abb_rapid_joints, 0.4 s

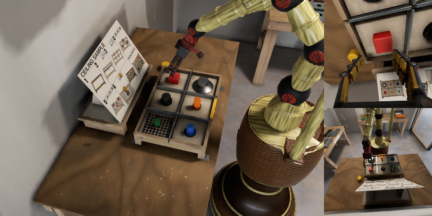R joints 17 -7 43 97 9 25 -17, 588 -151 968, 39 -5 -92, 14 99 1, 78. Torso joints 163. Base. Camera 281 985 1978, 21 -63 -75, -96 -29 -2
MoveAbsJ [17.1,-7.4,43.2,96.7,9.4,24.9,-16.9], vmax, fine, tool0;
g_MoveTo 77.9;
Set_torso [163.2];
Set_base [0.0,0.0,0.0];

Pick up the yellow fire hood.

MoveAbsJ [16.8,-1.7,40.4,91.5,-6.5,28.3,13.6], vmax, fine, tool0;
Set_base [-0.1,0.2,0.0];
